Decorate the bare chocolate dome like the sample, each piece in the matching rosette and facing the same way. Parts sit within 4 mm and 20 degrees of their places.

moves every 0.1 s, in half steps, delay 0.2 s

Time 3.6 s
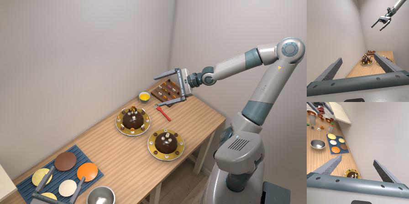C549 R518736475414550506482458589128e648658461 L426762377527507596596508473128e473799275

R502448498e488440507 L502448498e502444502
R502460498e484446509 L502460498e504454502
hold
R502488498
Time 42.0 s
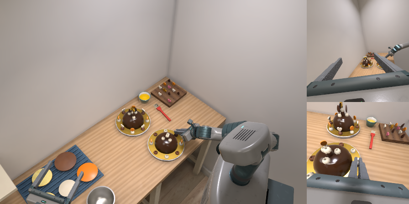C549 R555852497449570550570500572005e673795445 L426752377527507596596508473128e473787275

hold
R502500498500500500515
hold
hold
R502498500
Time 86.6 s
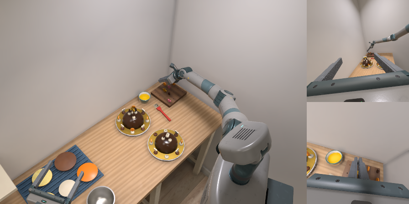C549 R529832595441570540556500583005e617774499 L426752377527507596596508473128e474787275

R490488370500446502500e549506484
R490498370498446502500e537514482
R490504370498446500500e529516481
R490510368498446500500e521518483
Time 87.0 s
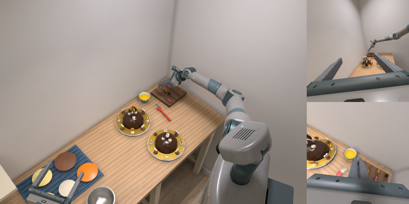C549 R527828577432570523532499595005e629771498 L426752377527507596596508473128e474787275

R492512370500448500500
R492516370500448502500
R492516372500448502500
R492518372498448502500
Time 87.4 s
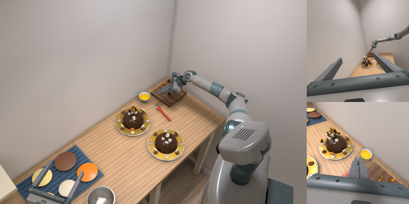C549 R526830557429570504505500600005e633774495 L426752377527507596596508473128e474787275

R492520372498446500500
R492522372498446500500
R492522372500448500500
R492522374500448500500
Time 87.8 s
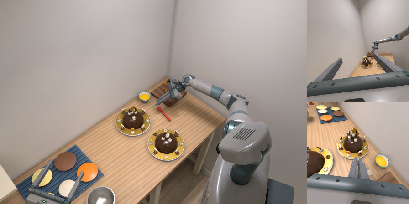C549 R524833541429569486481500598005e635776493 L426752377527507596596508473128e474787275

R494524374500448500500
R494526374500448500500e470528491
R494530374498450500500
R494532378500452500500
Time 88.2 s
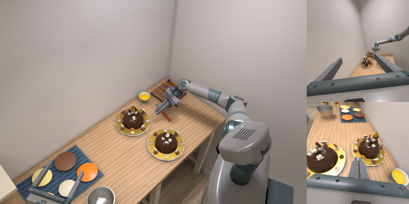C549 R523838519437570465451500587005e633779492 L426752377527507596596508473128e474787275

R495530390500462500500
R495530404500474500500
R497526430500484500500
R500524454
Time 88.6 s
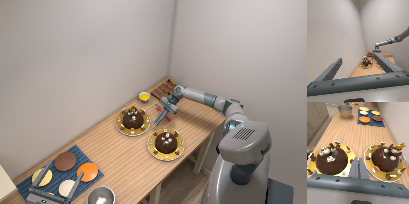C549 R522842503446570452434500575005e630783490 L426752377527507596596508473128e474787275

hold
R499508488
hold
hold
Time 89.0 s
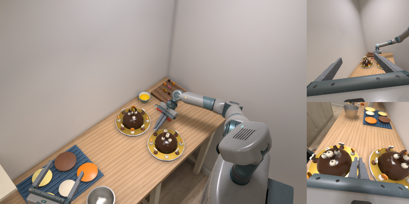C549 R521847494450570449428500570005e629786489 L426752377527507596596508473128e474787275

hold
R502496498
hold
R502502498
R502506496
R502512496
R502512496
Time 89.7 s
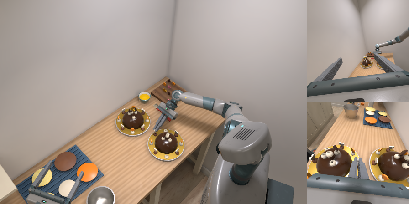C549 R521847494450570449428500570005e629786488 L426752377527507596596508473128e474787275

R502514498
R502514498
R502514498
R502514498
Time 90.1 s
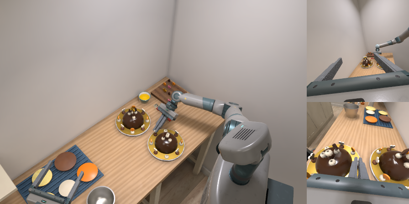C549 R521849494450570449428500570005e629787488 L426752377527507596596508473128e474787275

R502510498
R502506498
hold
hold
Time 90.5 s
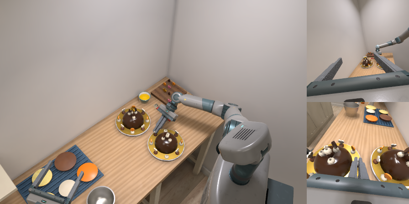C549 R521852494450570449428500570005e628788487 L426752377527507596596508473128e474787275

hold
R500498498500500500515
hold
hold
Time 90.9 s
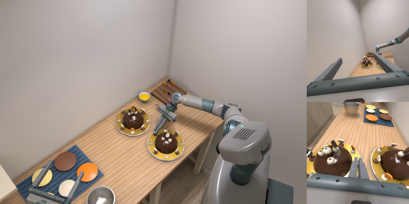C549 R521852494450570449428500570008e628788487 L426752377527507596596508473128e474787275

hold
R502494498
R506482500
R510464508500502502500
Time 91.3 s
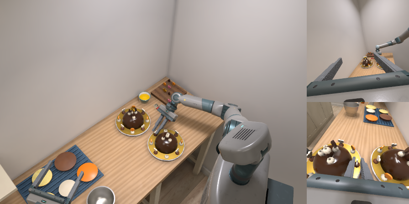C549 R521852494450570449428500570020e628788487 L426752377527507596596508473128e474787275

R519436521500506502500
R526414537500514502503e541456518
R529408557500526500500e553452515
R530420575498538500500e557456509
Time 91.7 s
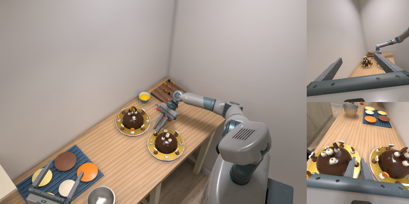C549 R523847496449569449430500571022e630786488 L426752377527507596596508473128e474787275

R528438589498546502500
R525456597498550502500
R523470603498550502500
R521480605498552502500
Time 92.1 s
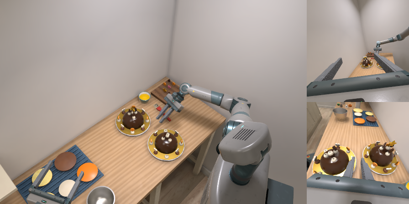C549 R527835508440569460445500583023e639779490 L426752377527507596596508473128e474787275

R521486607500552502500
R521492607500552502500
R521494607500552502500
R521498607500552502500
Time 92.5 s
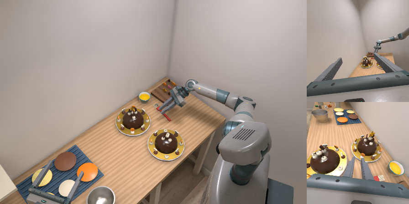C549 R530832524430568477469500595023e644776489 L426752377527507596596508473128e473787275

R521500607502552502500
R521504605502552502500e502506496
R521506607502552502500
R519508607502552502500
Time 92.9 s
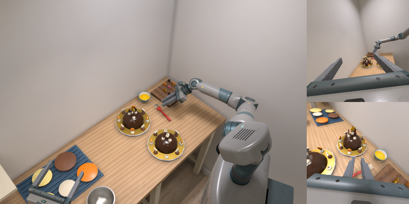C549 R533832541426567497496501600023e647775488 L426752377527507596596508473128e473787275

R519508607502552502500
R519510607502554502500
R519512605502554502500
R521514605502552502500
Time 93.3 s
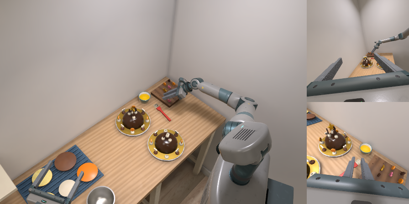C549 R535834556427567515520500598023e646776488 L426752377527507596596508473128e473787275

R519514605502552502500
R519516605502552502500e450524506
R519518605502552502500e438534503
R519520605502552502500
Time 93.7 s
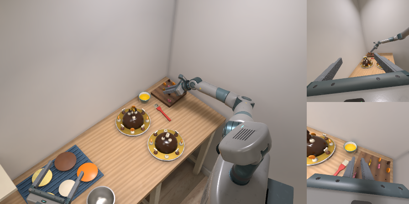C549 R538837575434566537549500587023e643776490 L426752377527507596596508473128e473787275

R519524605502552502500
R517526603502548500500
R515530595502540500500
R510530584502528500500
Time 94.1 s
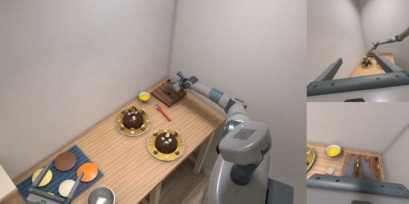C549 R541840591446565554571501571023e633781490 L426752377527507596596508473128e474787275

R507526560502518500500
R504520540
hold
hold
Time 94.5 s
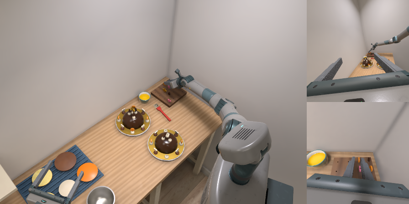C549 R542845604454564561581501559023e620784492 L426752377527507596596508473128e474787275

hold
hold
hold
R494512506
R489528513
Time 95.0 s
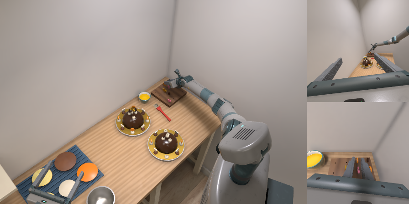C549 R542846606455564562581500558023e616784492 L426752377527507596596508473128e474787275

R485542519
R483544521500500500493
R487536517
R490524510
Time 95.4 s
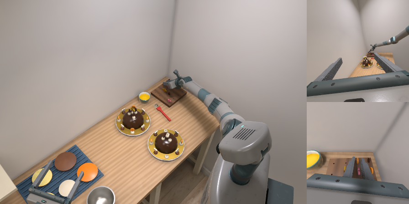C549 R541851609455564562581500558019e610785493 L426752377527507596596508473128e474787275

hold
hold
hold
R502496496500500498490
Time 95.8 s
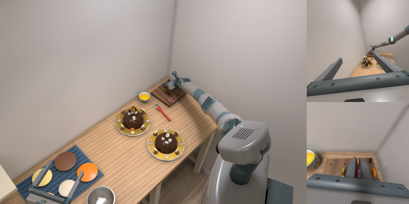C549 R539855611455564562581501558016e601784494 L426752377527507596596508473128e474787275

hold
hold
hold
hold
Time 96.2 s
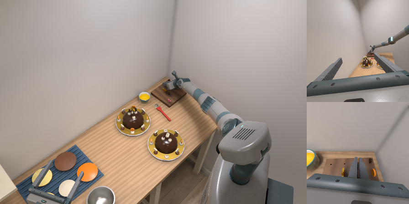C549 R539855611455565562581500558005e600783494 L426752377527507596596508473128e474787275

hold
R502480496
R502462496
R502434494
R501410488
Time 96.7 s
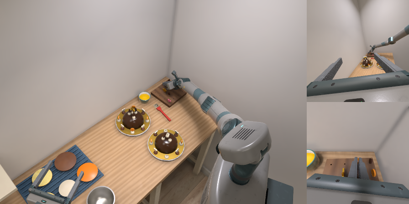C549 R539854611456565562581500558005e600783494 L426752377527507596596508473128e474787275

R502394468e590490498
R503390440
R502394410500496502500
R501398388500490502500
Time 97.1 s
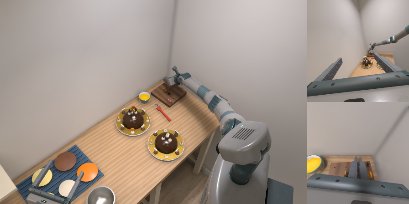C549 R539842609456565562581500558005e610782495 L426752377527507596596508473128e474787275

R500408372500482500500
R499418362500476500500
R499430354498472500500
R499440350498472500500
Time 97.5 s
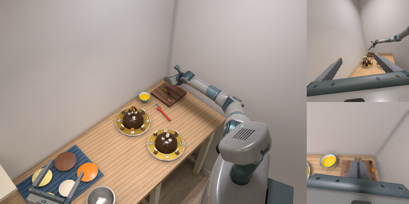C549 R539827593453564560578500562005e629780492 L426752377527507596596508473128e474787275

R499446346498470500500
R499454344498470500500
R498462342498470500500
R498468342498470498500
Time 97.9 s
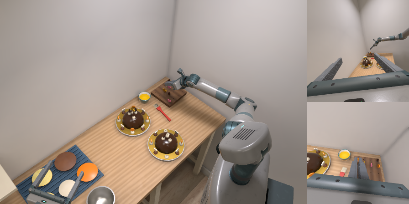C549 R539818570445565552569500573005e645777488 L426752377527507596596508473128e474787275

R500476340498470498500
R500482340500470498500e554500461
R500490340498470500500
R500494340498470500500
